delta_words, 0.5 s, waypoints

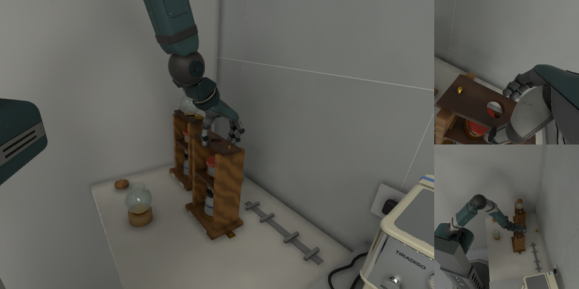R 15 260 605, -10 98 16, 91 3 42, 64, tips 15 7 125, 21 85 126, 4 88 125. Base. Camera 540, 2 41 91, 100 -4 0

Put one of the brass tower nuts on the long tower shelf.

R left 7 up 26 away 1 ccw 1 tipright 1 open 9t500496500i500507500m500503500
